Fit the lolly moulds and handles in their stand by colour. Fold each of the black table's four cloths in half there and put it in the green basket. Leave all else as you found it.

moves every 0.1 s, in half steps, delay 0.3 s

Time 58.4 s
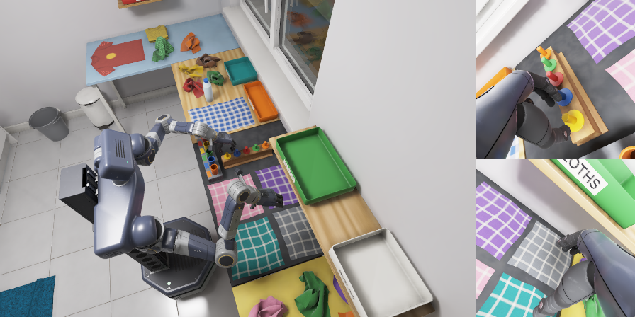C555 R507767372500600500596501529096t515488623i521606624m504606625r487607622l472604602e465779324 L461803470500600501404500471039t515480624i523426625m506427625r490460566l478461560e374781503

L498502500t500502500
L496514500
L496528498
L498534498
L498532498e490514494
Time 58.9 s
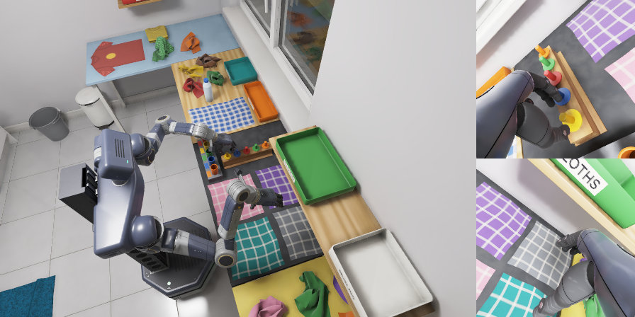C555 R507766372500600500596500529096t515488623i521606624m504606625r487607622l472604602e465779324 L461804470500600501404500471037t515480624i523427625m506427625r490460566l479461560e374782503

L498518500
hold
hold
L498498498
Lt500496500i500504500m500504500
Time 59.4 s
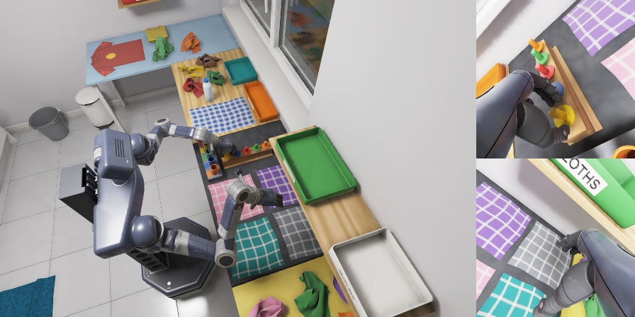C555 R507766372500600500596500529096t515488623i521606624m504606625r487607622l472604602e465779324 L460812470500600500404500471037t515479624i523427625m506427625r490460566l479461560e371786501

Li500505500m500505500
Lt500496500m500505500
Lt500497500i500505500m500505500
Lt500497500i500505500m500505500
Lt500497500i500505500m500505500
Lt500497500i500505500m500505500
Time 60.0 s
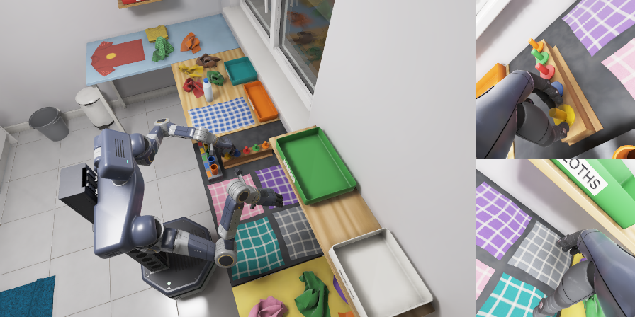C555 R507766372500600500596500529096t515488623i521606624m504606625r487607622l472604602e465779324 L460812470500600501404500471029t515476624i523432625m506432625r490460566l479461560e371786501

Lt500496500i500505500m500505500
Li500505500m500505500
Lt499496500i500505500m500505500
Lt499496500i500505500m500505500
Lt500496500i500505500m500501500
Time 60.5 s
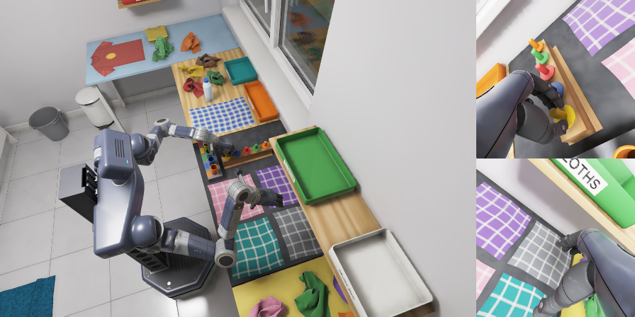C555 R507766372500600500596500529096t515488623i521606624m504606625r487607622l472604602e465779324 L460812470500600501404500471016t516471624i523439625m506440625r490460566l479461560e371786501

Lt500501500i500506500
Lt500498500i500502500m500503499
Lt500492498i499503499m500506498r500500499l500500499
Lt501485496i499504498m499508497r500500497l500500497
Li499504498l501500497
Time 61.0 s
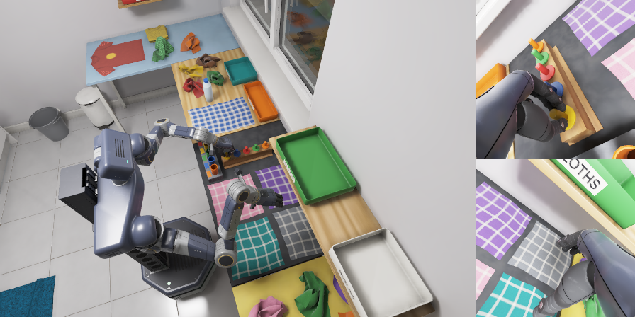C555 R507766372500600500596500529096t515488623i521606624m504606625r487607622l472604602e465779324 L460812470500600501404500471010t515470625i524446626m506442626r490460566l479461560e371786501

L498498498t501486496i499505498m499508497r500500497
L500486500i499505498r500500497l501499497
L502472500m500509496
L500458500r500500497
L500448498r500500497l500500498
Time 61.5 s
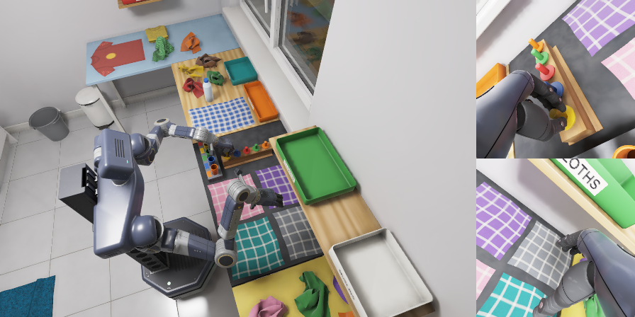C555 R507766372500600500596500529096t515488623i521606624m504606625r487607622l472604602e465779324 L460812470500600500404500471007t516467624i523447625m506443626r490460563l479461557e371786501

L498444498e521464511
L498440500t500487496r500499497l500500498e519460511
L492428502e515460511
L482422507e510458509
L455446524r499499499l500499499e469478512
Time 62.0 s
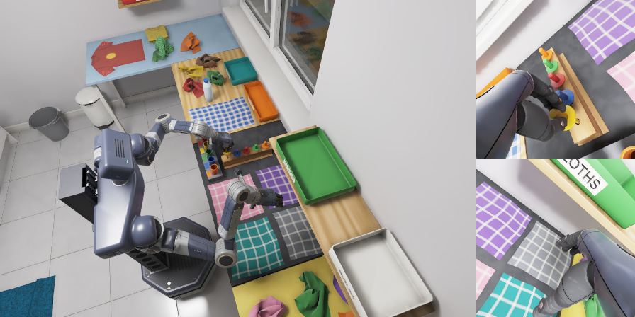C555 R507767372500600500596500529096t515488623i521606624m504606625r487607622l472604602e465779324 L460799470500600501404500471007t516467624i524447625m506443626r490460559l479460553e375779504

L430478541t500486496i499505498m499510496
L418494550t500484495i499506497m499510495r500499499
L416500552t499486496i499505498r500498499l500499499
L420502548t499488496i499504499m500509496
L428500542i499503499e421522482
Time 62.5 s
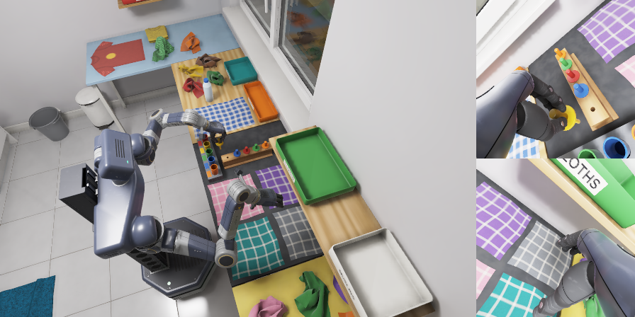C555 R507767372500600500596501529096t515488623i521606624m504606625r487607622l472604602e465779324 L450786477500600501404501471006t516467624i524447625m506444626r490458557l478459552e369773506

L446500533e441512485
L463498522t499487496
L482498509
L494500502
hold
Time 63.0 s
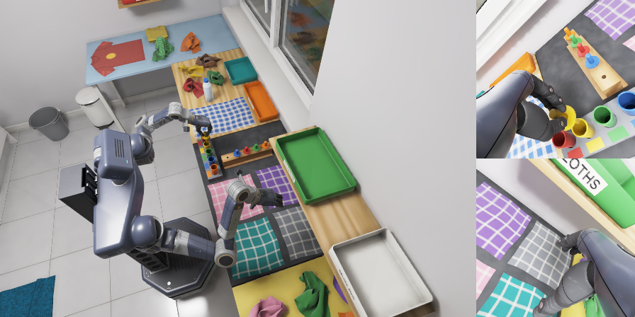C555 R507766372500600500596500529096t515488623i521606624m504606625r487607622l472604602e465779324 L431786489501600500404501471006t515467624i524448625m506443626r490457556l478458551e347780502

hold
L500514496502500500500
L500532496504500500500
L500544498506500500500
L500546498
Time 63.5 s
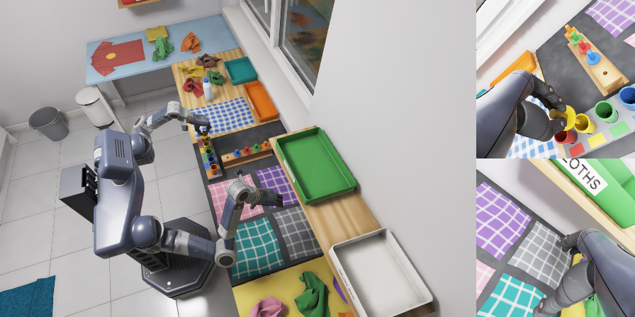C555 R507766372500600500596500529096t515488623i521606624m504606625r487607622l472604602e465779324 L430787490500600501404500471006t515467624i524448625m506443626r490457556l478458551e344781501

L500546498
L498542498
L498532498
L498520498e489510489
L498512498e492504494
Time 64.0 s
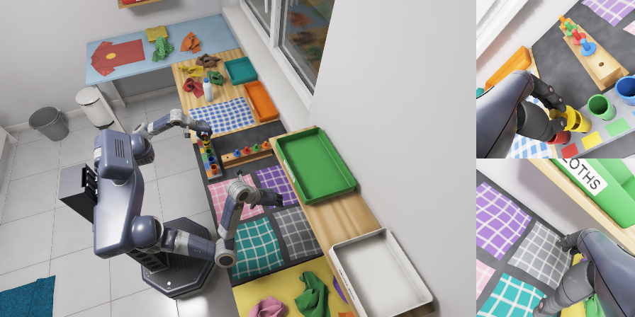C555 R507766372500600500596500529096t515488623i521606624m504606625r487607622l472604602e465779324 L430800490500600503404501471006t515467624i524448625m506443626r490457556l478458551e341791495

L498510498
L498512500
L500510500
Lt499486496m499510495
L498506498500500500500t500485495m499511495
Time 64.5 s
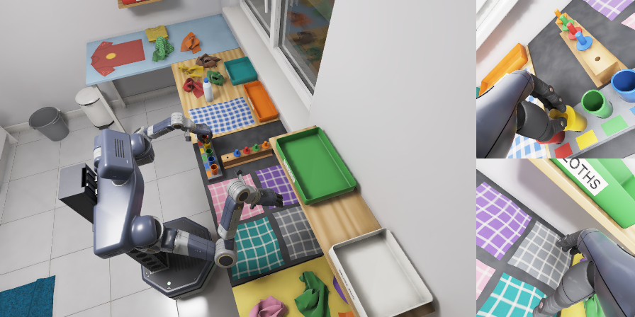C555 R507767372500600500596500529096t515488623i521606624m504606625r487607622l472604602e465779324 L430804489500600503404501471006t515467624i524448625m506443626r490457556l478458551e339793493

Lt500483494i499504498m499511494
Lt500482494m500512494
hold
L498500500
L498494500m498511495
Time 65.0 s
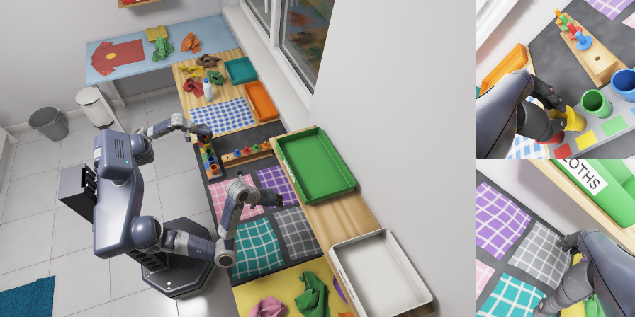C555 R507766372500600500596500529096t515488623i521606624m504606625r487607622l472604602e465779324 L430805489501600504404502471006t515467624i524448624m506444626r490457556l478458551e339794493

L500490498
L500486498
L498488498m500513494
hold
Lt498489497i499502500m500511495
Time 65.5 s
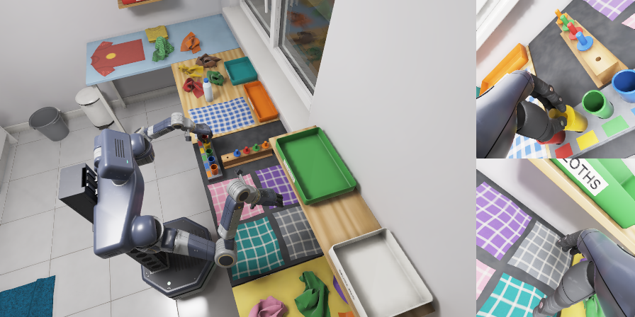C555 R507767372500600500596501529096t515488623i521606624m504606625r487607622l472604602e465779324 L430804490500600504404501471005t516466624i524448624m505443626r490457556l478458551e339794493

Lm499510495
Lt499485495i498504499m499512494
L498494498t500477491i498508497m499516492l500500501
L498490498t501475490i498508496m498516491
L498498498t501474490i498509497m497517491
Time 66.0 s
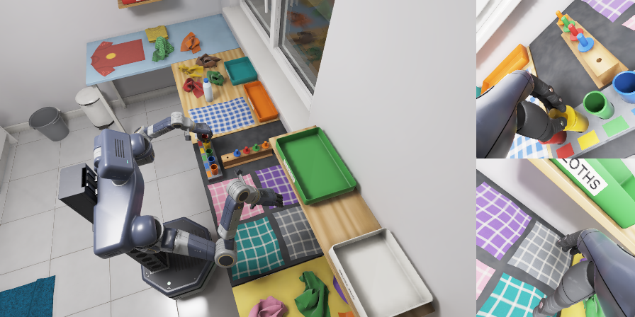C555 R507766372500600500596500529096t515488623i521606624m504606625r487607622l472604602e465779324 L430803490500600504404501471006t515467625i524448625m506443626r490457556l478458551e340793494

L498506498i498508497m498518491l501500500
L498510498t500479491m504520489
L498512498t501480492i497509496m505515493
L498512500t501479491i497508496m500519490
L498510498t501480491i498506497m500520490
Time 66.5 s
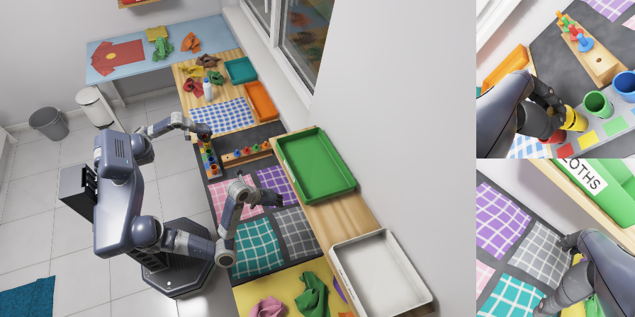C555 R507766372500600500596500529096t515488623i521606624m504606625r487607622l472604602e465779324 L430803490500600504404501471000t517460623i523451624m503442627r490457556l478458551e340793494

L498514498t502476489i498508496m501520490
L500514500t503473487i497510495
L500514500t502470484i497511494m501521489
Li497510495m495526486
Lt504470485i497510495
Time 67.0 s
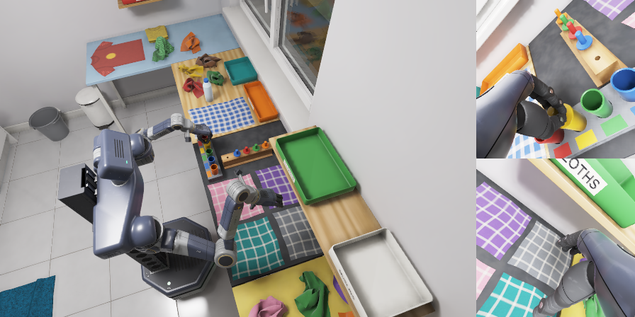C555 R507766372500600500596500529096t515488623i521606624m504606625r487607622l472604602e465779324 L430805489501600504404502471001t517462623i523453623m509439628r490457556l478458551e339795492

Lt505470485i496508496
Li498511494
Lt506469484i499512494
Lt504468484m498521489
Lt503471486i498510495m498519491
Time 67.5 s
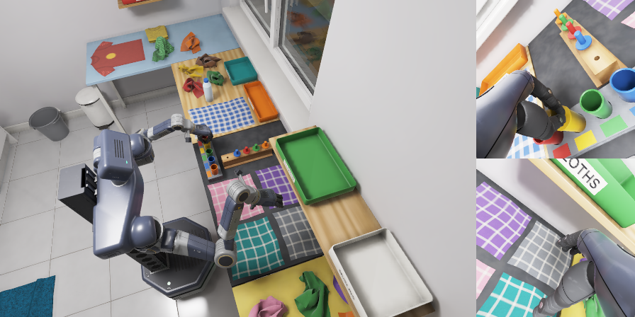C555 R507767372500600500596500529096t515488623i521606624m504606625r487607622l472604602e465779324 L431806489501600504404502471000t518462623i523453623m507443626r490457556l478458551e339796492

L496498500t501483493i497510496m500503500l500500499
L498492500t500485493
L498490498t500488495i495509497
L500490494t500489496i496509497m499501500
L500494492t500490496
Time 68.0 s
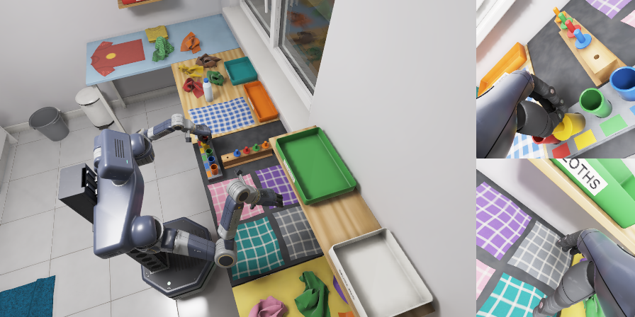C555 R507766372500600500596500529096t515488623i521606624m504606625r487607622l472604602e465779324 L430806490500600504404501471000t517455622i525450625m506457621r490457556l478458551e339795492

L502498492i497508496
Lt500490496
Li497507497m501500500
L498498498t500491497
hold
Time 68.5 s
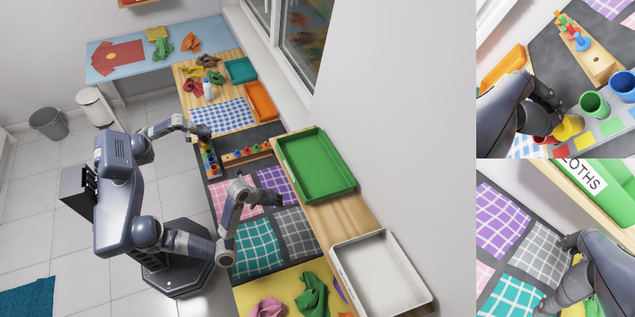C555 R507766372500600500596500529096t515488623i521606624m504606625r487607622l472604602e465779324 L431805488500600504404501471000t516456622i524450625m505457621r490457556l478458550e340795493

Lt500492497i498508497m500499500
L502496496
L506494496
L508494496e508490510
L506494496e508490510
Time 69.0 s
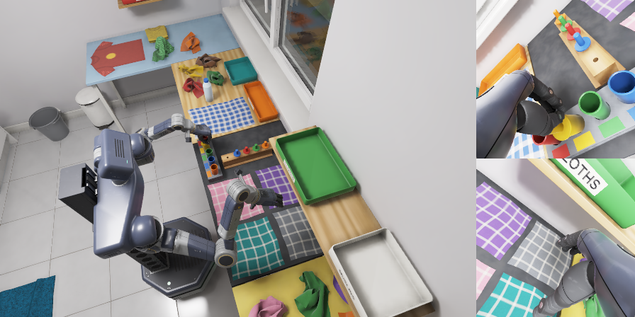C555 R507766372500600500596500529096t515488623i521606624m504606625r487607622l472604602e465779324 L431805488500600504404501471000t517456623i523448626m506456622r490457556l478458550e340795493

L506494496e510492509
L508492498
L506490498
L504490496
L502488496
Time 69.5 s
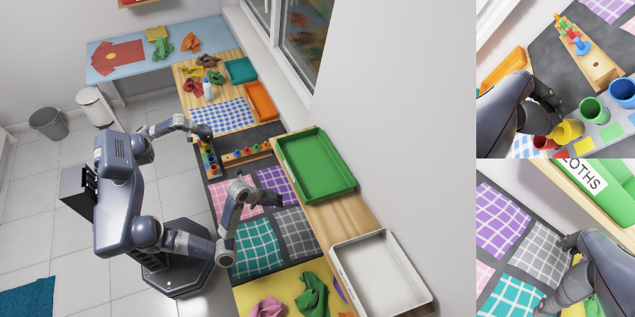C555 R507766372500600500596500529096t515488623i521606624m504606625r487607622l472604602e465779324 L433803487500600504404501471000t516455623i523449626m506456621r490457556l478458550e342793495

L500484498
L498484498
L498484498l500500501
L496484500t500496499i499505498m500497502r500501502l501501502
L494484502498500500500t499502501i500499499m500491503r500501504l501501503
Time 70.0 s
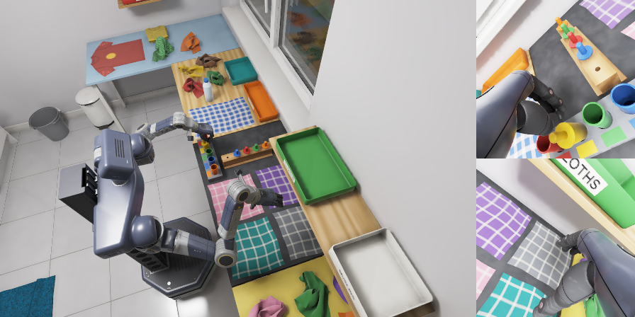C555 R507766372500600500596500529096t515488623i521606624m504606625r487607622l472604602e465779324 L434800487500600504404502471000t516455623i523449626m506456621r490457556l478458550e345790497

L490484504t499515502i500488500m501480504r500504507l501502507
L484486509496500500500t498507501i500496499m501489503r500502507l500501504
L483488511496500500500t498514501i500490500m501486502
L484488509496500500500t499516500i500485500m500485500r500499503l500500502
L490492504t500516500i500484500m500484500r500500502
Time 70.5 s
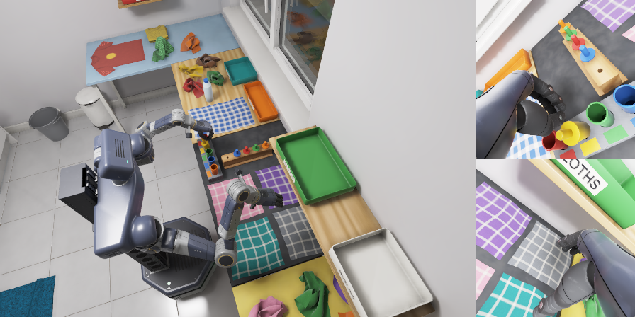C555 R507766372500600500596500529096t515488623i521606624m504606625r487607622l472604602e465779324 L433796488500600502404501471003t516462624i524443625m506444625r490460561l479460556e345788498

hold
Ll500500501
Lt500502500
L498500498t500503500i500498500m500498500
L492506500498500494500t500505500i500496500m500496500l501501501
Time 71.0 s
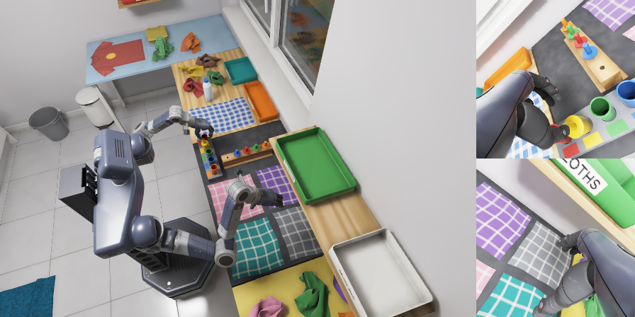C555 R507766372500600500596500529096t515488623i521606624m504606625r487607622l472604602e465779324 L430794490500600500404500471039t515480624i524426625m507426625r490460566l478460558e343788498

L486512501497500488500t500504500
L484518501497500486500t500507500i500492500m500493500
L484520501495500486500t500503500i500496500m500497500
L484520501495500486500t500509500i500491500m500491500
L486522501497500486500t500503500i500498500m500497500e483556441
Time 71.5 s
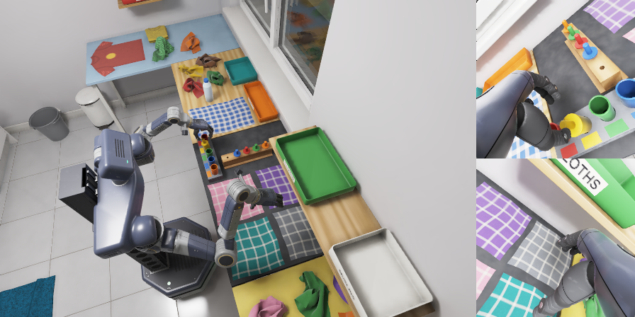C555 R507766372500600500596500529096t515488623i521606624m504606625r487607622l472604602e465779324 L429796490506600499404505471048t515485624i524422625m507421625r490460566l479461560e340792494

L492530498498500490500t500507500i500494500m500493500e503562438
L500538498498500494500e519562441
L504542498e525556445
L506542498e529550446
L506538496e531542448
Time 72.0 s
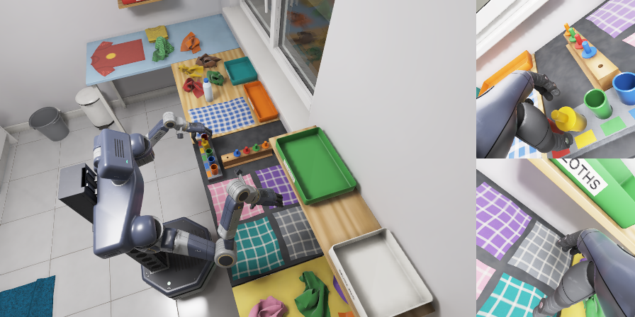C555 R507766372500600500596500529096t515488623i521606624m504606625r487607622l472604602e465779324 L427805490517598495406515471067t515494624i524412625m507412625r490460566l479461560e336810476

L504532496e528536453
L502518498e517520471
Le506506492
hold
hold
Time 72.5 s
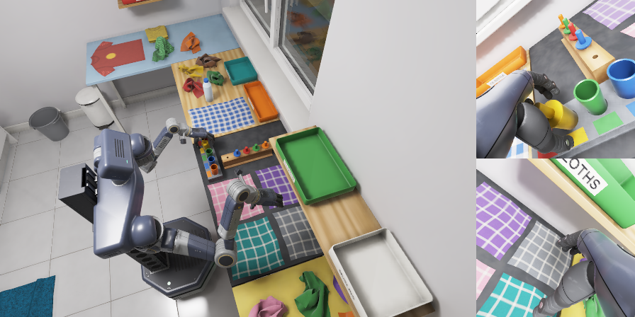C555 R507766372500600500596500529096t515488623i521606624m504606625r487607622l472604602e465779324 L428814490518598495406515471070t515496624i524411625m507410625r490460566l479461560e342820464

Lt500494500i500506500m500505500
hold
L498500498t500494500m500505500
Lt500495500i500505500m500505500
Lt500495500i500505500m500505500
Li500505500m500505500
Lt500496500i500505500m500505500
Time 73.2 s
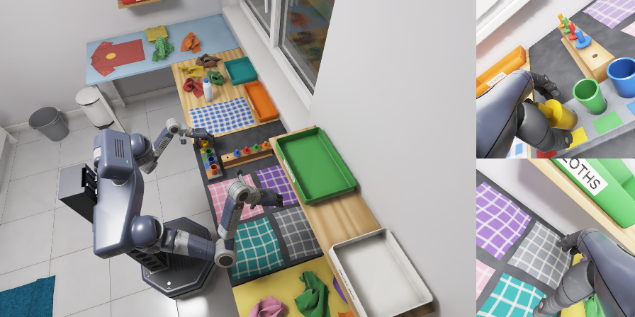C555 R507766372500600500596500529096t515488623i521606624m504606625r487607622l472604602e465779324 L428814490517598495406515471059t515490624i524416625m507415625r490460566l479461560e343820463

Lt500496500i500505500m500505500
Lt500496500i500505500m500505500
Lt500496500i500505500m500505500
Lt500496500i500505500m500505500
Lt500496500i500505500m500505500
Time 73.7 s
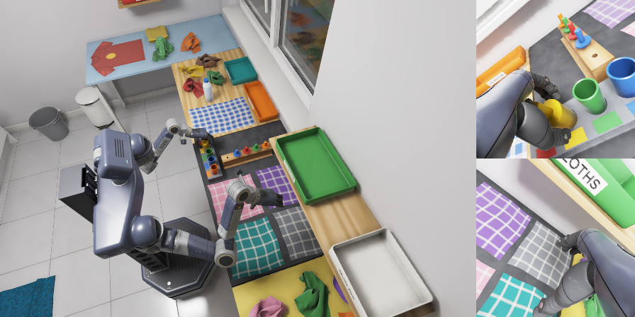C555 R507766372500600500596500529096t515488623i521606624m504606625r487607622l472604602e465779324 L428814490517598495406515471046t515484624i524424625m507423625r490460566l479461560e343821463

Lt500496500i500505500m500505500
Lt500496500i500505500m500505500
Lt500501500i500505500m500500499
Lt500497499i499501499m500502499
Lt501492498i499502499m500504498r500500498l500500499
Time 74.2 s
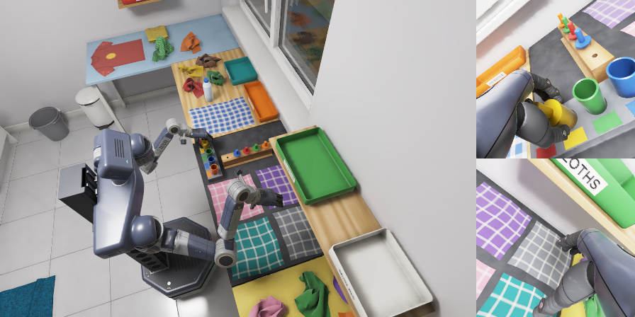C555 R507766372500600500596500529096t515488623i521606624m504606625r487607622l472604602e465779324 L428814490517598495406515471034t515479624i524431625m507430626r490460566l479461560e343821463

Lt501487498i499502499m499505499r500500497l500500497
Lt501491499l501500497
L500498498502500502500r500500497
L502498498502500506500t500493499r500500497l501499498e509496518
L502498498502500508500l500500498e511492523
